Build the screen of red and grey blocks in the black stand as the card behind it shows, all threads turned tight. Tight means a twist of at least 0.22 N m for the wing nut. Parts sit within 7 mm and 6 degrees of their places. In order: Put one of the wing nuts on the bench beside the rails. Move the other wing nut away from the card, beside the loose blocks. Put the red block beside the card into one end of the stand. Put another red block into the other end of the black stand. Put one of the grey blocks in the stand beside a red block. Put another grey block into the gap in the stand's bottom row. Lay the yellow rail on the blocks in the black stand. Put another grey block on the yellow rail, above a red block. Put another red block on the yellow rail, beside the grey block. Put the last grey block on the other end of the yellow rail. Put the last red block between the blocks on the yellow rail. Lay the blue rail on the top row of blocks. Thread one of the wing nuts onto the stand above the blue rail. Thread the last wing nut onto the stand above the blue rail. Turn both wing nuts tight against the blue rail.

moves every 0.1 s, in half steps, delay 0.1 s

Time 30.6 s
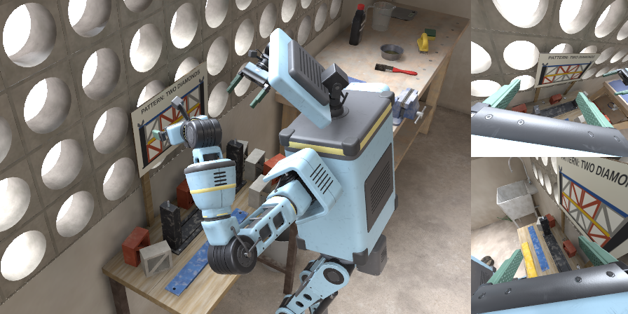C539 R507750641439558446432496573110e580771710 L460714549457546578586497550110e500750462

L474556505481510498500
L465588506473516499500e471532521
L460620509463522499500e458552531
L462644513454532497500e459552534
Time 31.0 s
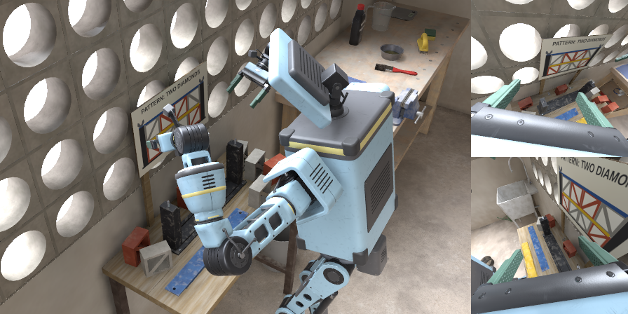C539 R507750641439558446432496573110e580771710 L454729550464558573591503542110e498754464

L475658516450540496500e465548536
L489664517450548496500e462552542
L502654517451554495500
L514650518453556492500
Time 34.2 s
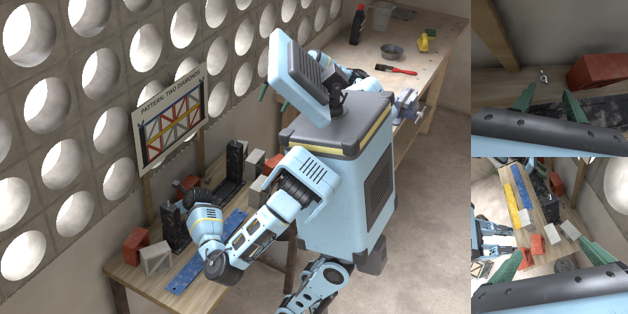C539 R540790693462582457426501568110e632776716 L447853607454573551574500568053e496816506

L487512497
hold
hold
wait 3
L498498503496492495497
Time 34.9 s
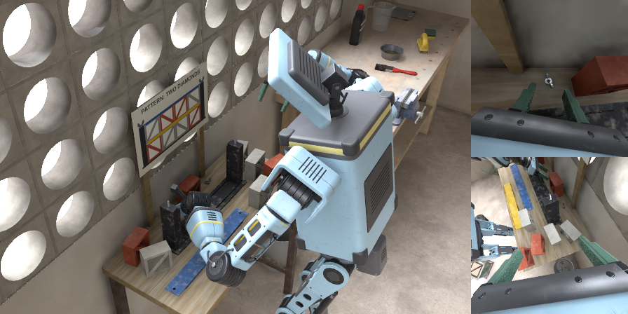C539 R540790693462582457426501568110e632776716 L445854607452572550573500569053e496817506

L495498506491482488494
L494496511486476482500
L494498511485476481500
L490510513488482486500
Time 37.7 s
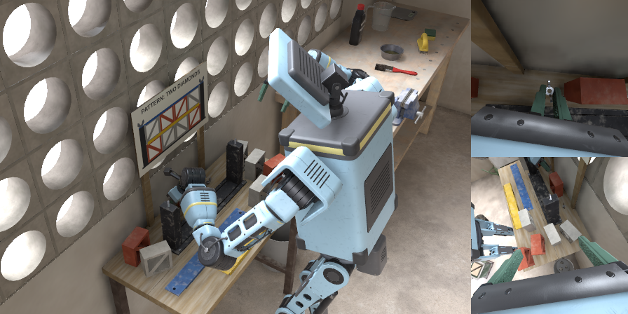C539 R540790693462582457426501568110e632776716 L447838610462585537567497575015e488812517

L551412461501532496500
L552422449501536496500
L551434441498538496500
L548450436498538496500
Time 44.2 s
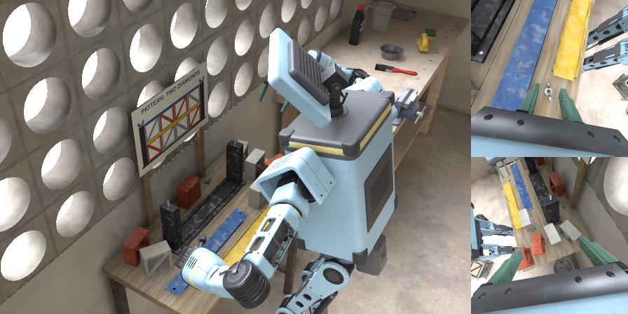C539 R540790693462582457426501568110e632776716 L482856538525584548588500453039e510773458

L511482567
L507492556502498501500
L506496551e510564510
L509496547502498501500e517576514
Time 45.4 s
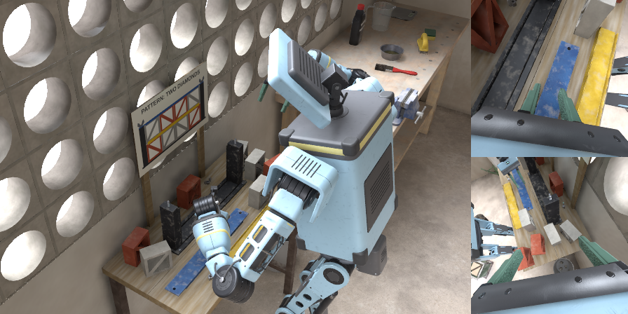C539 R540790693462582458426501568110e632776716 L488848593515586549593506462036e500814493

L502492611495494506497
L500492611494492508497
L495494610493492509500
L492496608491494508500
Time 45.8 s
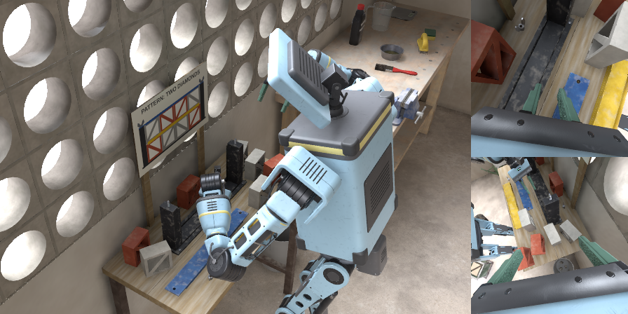C539 R540790693462582458426501568110e632776716 L488847617508589545594509467033e496820520

L489498608491494508500
L484500609491492508500e498490623
L478504607490492510500e502480621
L468508602489492511500e500468617
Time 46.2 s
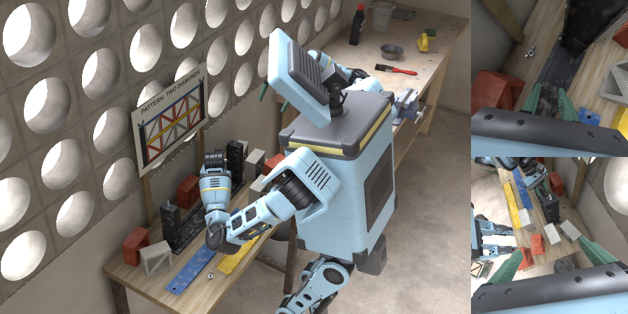C539 R540790693462582458426501568110e632776716 L485847638502592540595511471033e494819540

L461512592487494510500e500460607
L464512569489494507500
L473510545492496507500
L483508522
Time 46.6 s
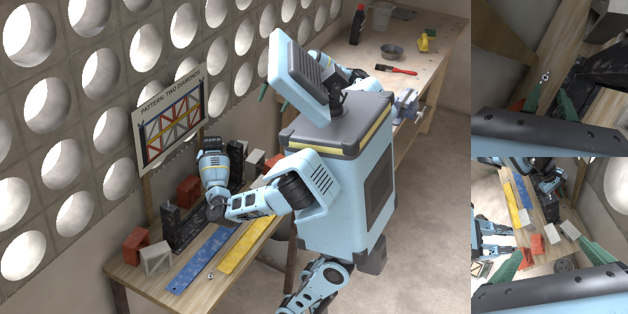C539 R540790693462582457426501568110e632776716 L478849656494595531595514474033e495812563

L491504508
hold
hold
hold
hold
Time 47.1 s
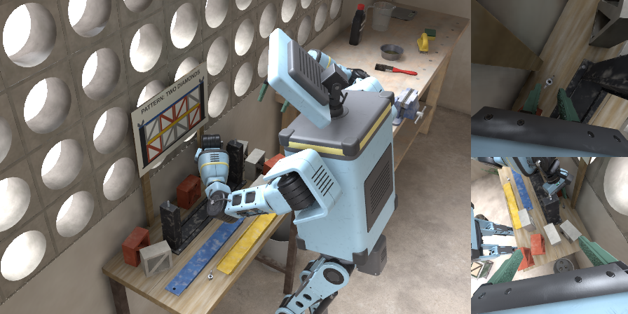C539 R540790693462582457426501568110e632776716 L477850658493595530595515474033e495809566

hold
L500508500500508500511
L499516502499516502513
L496528505499514502500
L497538510
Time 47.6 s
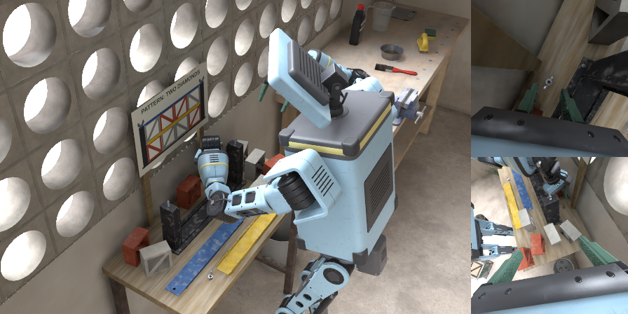C539 R540790693462582457426501568110e632776716 L476852658494595530593516467046e495809567

L500540510
L500534510500502500500
L500524510
L499518507
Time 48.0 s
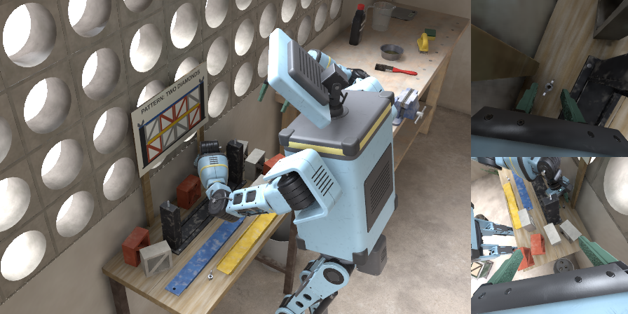C539 R540790693462582457426501568110e632776716 L476860660495595530592516465046e497809569

L499510502
L500504500
hold
L500500500500500500460
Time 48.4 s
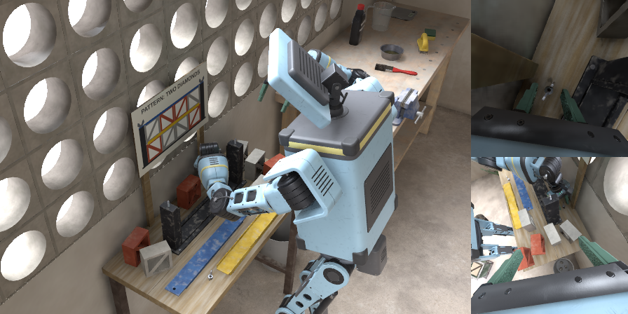C539 R540790693462582457426501568110e632776716 L476862661495595530592516465046e497810569

L500500500500500500460
L500500500500500500460
hold
hold
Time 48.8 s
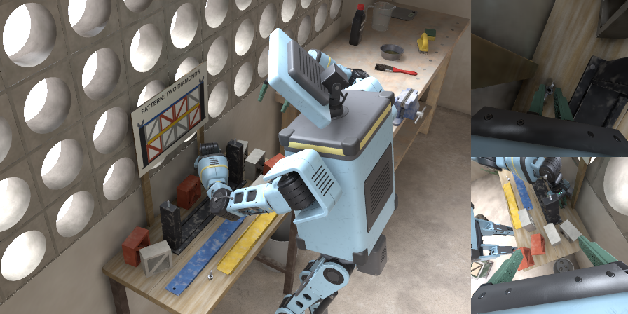C539 R540790693462582457426501568110e632776716 L476862661495595530592516465012e497810569

hold
hold
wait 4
Le484486498
Le471474495
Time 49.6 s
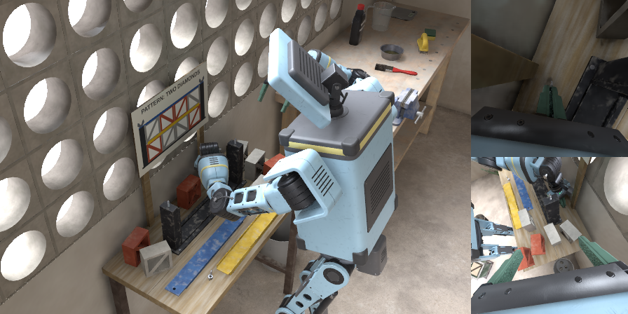C539 R540790693462582457426501568110e632776716 L476861661495595530592516465003e497809569

Le469470494
L498504499e471470495
Le473468499
Le474466500
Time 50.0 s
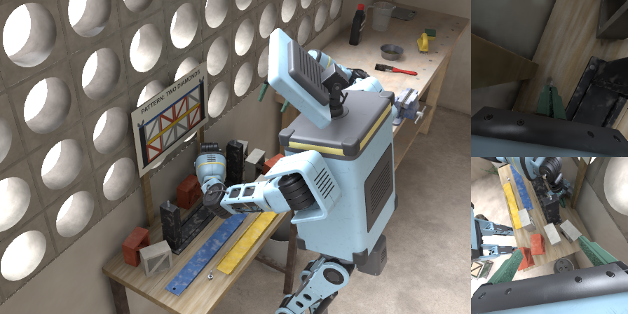C539 R540790692462582457426501568110e632776716 L476861661495595531592516465003e491803569

Le476466502
L497504498500498500500e478464503
Le485470503
hold
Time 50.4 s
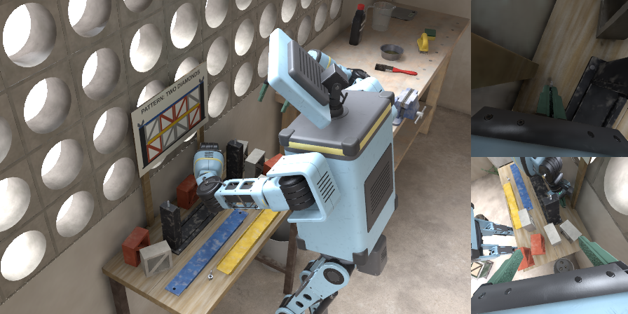C539 R540790692462582457426501568110e632776716 L476861661495595531593516466003e485794569

hold
L502478494497500500500
L507450488497496500500
L523430470494488501500
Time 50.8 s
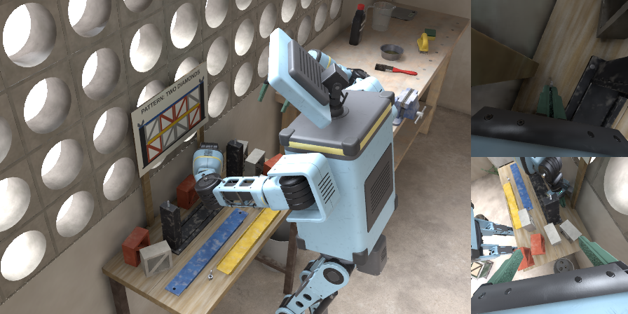C539 R540790693462582457426501568110e632776716 L477858660495595530593516466003e483792567

L543430448488478499500
L557432443487476497500
L565432449488476499500
L575436459490478497500
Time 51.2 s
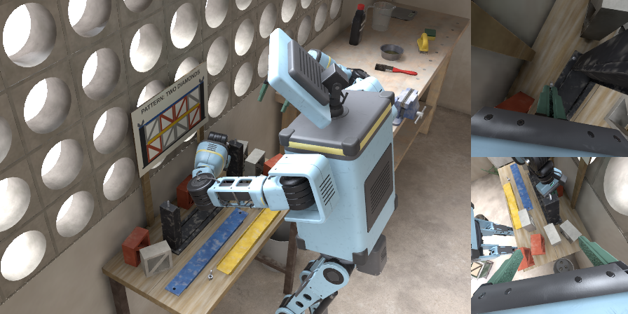C539 R540790692462582457426501568110e632776716 L486843650492597522597513479003e478787562

L582438470492478497500
L590444476492480497500
L595448483494482498500
L598456488495482496500
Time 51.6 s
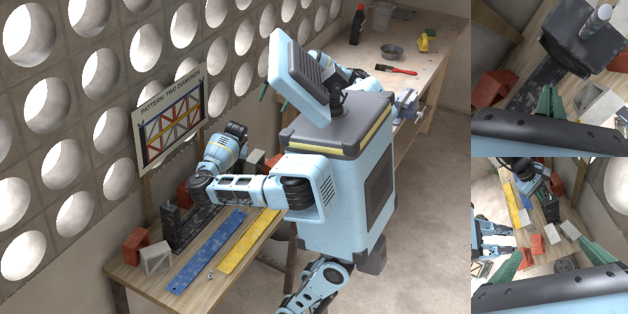C539 R540790693462582457426501568110e632776716 L504831643490598515599511494003e479784566

L602464493498482496500
L605474496501482496500e523484551
L606486497501482496500e528484552
L604504497504480495500e532492550
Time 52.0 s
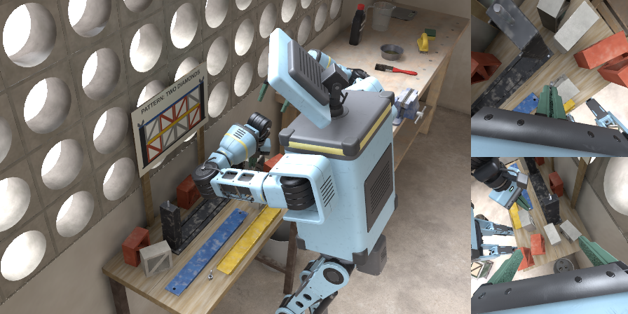C539 R540790693462582457426501568110e632776716 L526824642491599514599508507003e484782577

L602522499506478495500e537500547
L592546499508478496500e540522536
L580564499511478496500
L561582494511478496500
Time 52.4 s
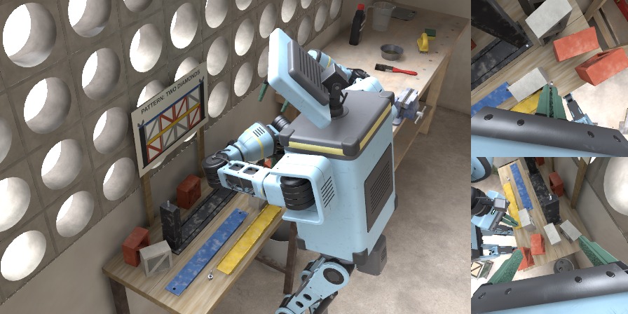C539 R540790693462582457426501568110e632776716 L547830641491598517597505524003e493787585

L545590492512480497500
L530594491511482499500
L521590493508486499500
L509574495506492499500
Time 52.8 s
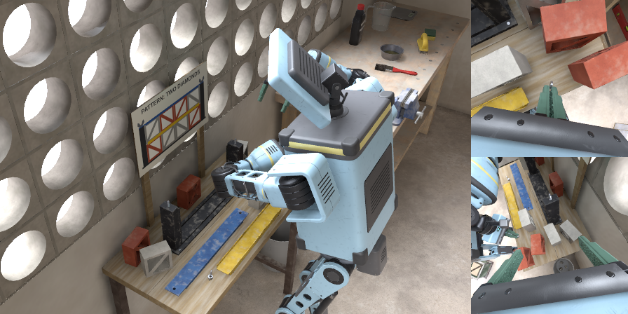C539 R540790693462582457426501568110e632776716 L556850640490597523593500538003e499799582

L502554497503496500500
L500534500
L500522500
L500512500
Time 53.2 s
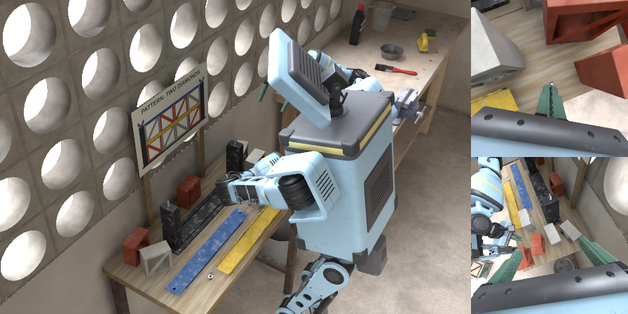C539 R540790693462582457426501568110e632776716 L557860639490596525591500541003e500803580

hold
hold
hold
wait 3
L500500500500500500526
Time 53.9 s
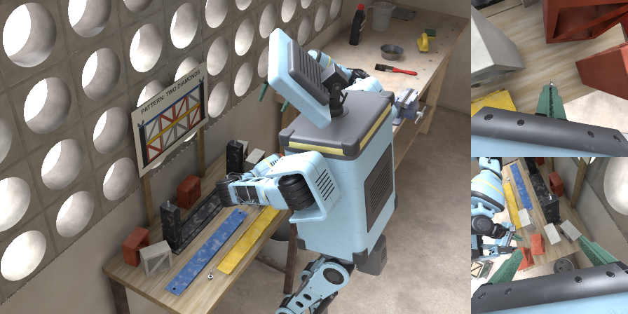C539 R540790693462582457426501568110e632776716 L557862639490596525591500541003e501803580

hold
hold
hold
hold
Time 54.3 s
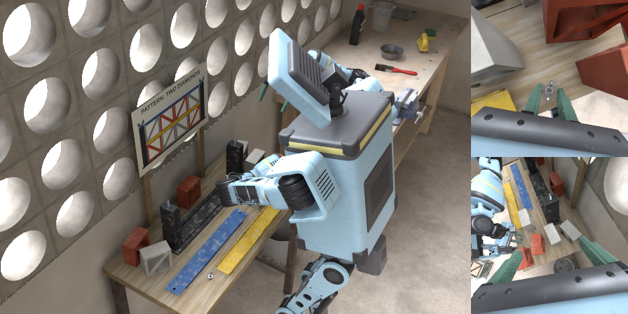C539 R540790693462582457426501568110e632776716 L557862639490596525591500541029e501803580

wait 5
Le495486509
Le490466520
Le489454527
Le491448528
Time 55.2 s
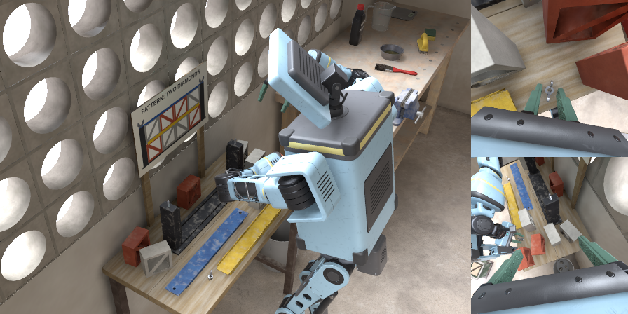C539 R540790693462582457426501568110e632776716 L557862639489596525591500541029e499797584

L499500502e492448529
L497500500e497462520
Le498484509
hold
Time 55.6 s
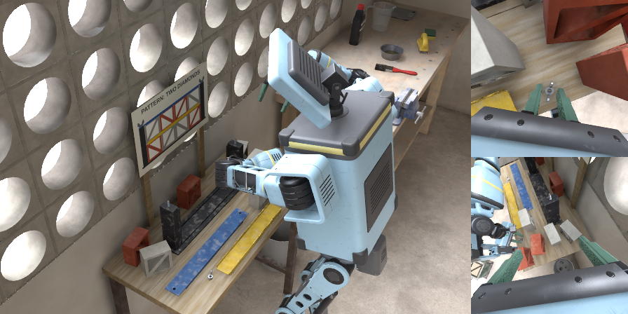C539 R540790693462582457426501568110e632776716 L557862639490596525591500541029e498789588

hold
hold
L502474494
L503448487498500499503
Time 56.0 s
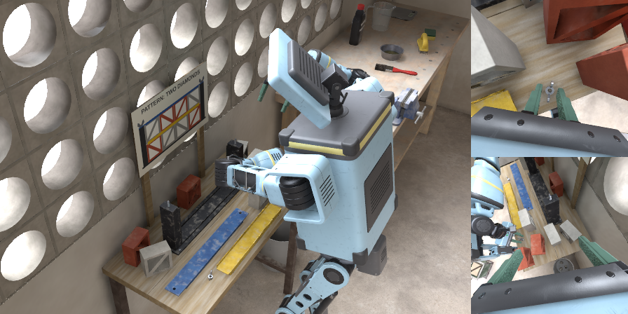C539 R540790693462582457426501568110e632776716 L557860639490596524591499540029e497789588

L494430485497504500500
L480420487497508500506
L461416492496514502500
L444418494496520502507
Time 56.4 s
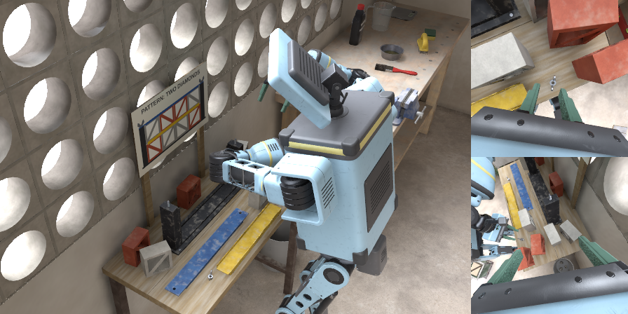C539 R540790693462582457426501568110e632776716 L553843636491597523594501535038e491779586

L430428496496524502500
L420438496498528503507
L410454496501530506500e445444437
L403468498504530505507
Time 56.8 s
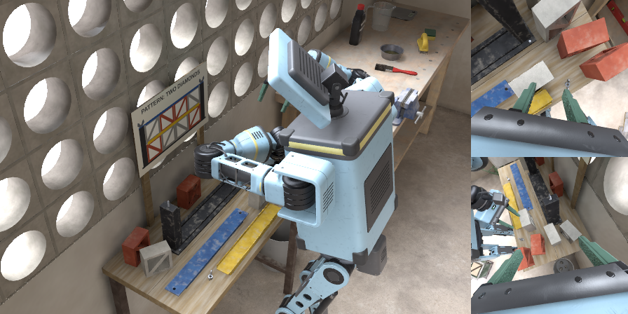C539 R540790693462582457426501568110e632776716 L536829635493597524599504515052e479766575

L398484497504530505500
L396494497506530505506
L397504496508530503500
L398510497509528505507
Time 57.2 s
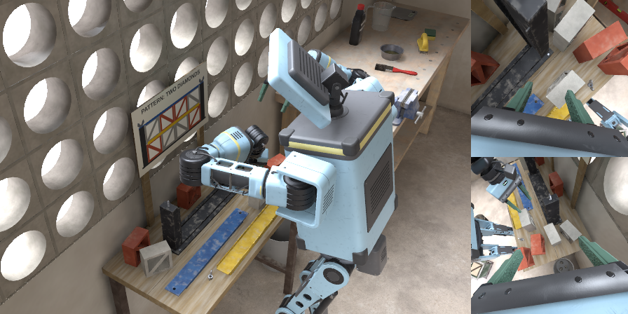C539 R540790693462582457426501568110e632776716 L516827635495596529600507496065e472762562

L398516497510528503500
L400520495510528503506e484502429
L401520494512526501500e488504435
L401520494513526500503e491510440
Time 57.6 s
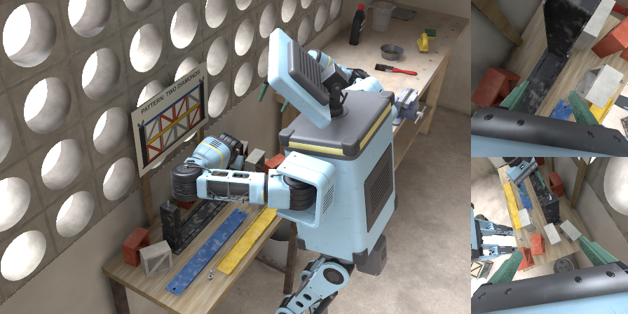C539 R540790693462582457426501568110e632776716 L491831634501593538596510474078e466763542

L402522492514526498500e496516444
L403520491517524498500
L403514488515524497500
L407512486516522495500
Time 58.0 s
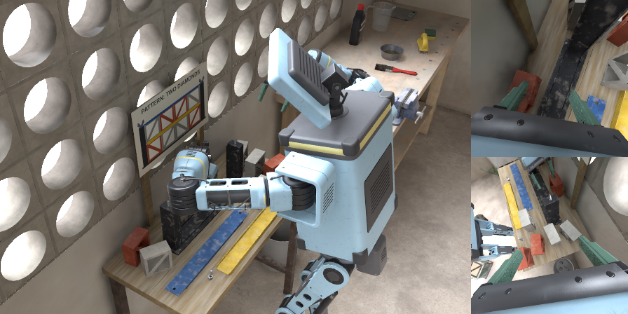C539 R540790693462582457426501568110e632776716 L470835631510588547590512458081e466767531

L427502489515516497500
L450500489510512497500
L474498495506508499500
L487500497
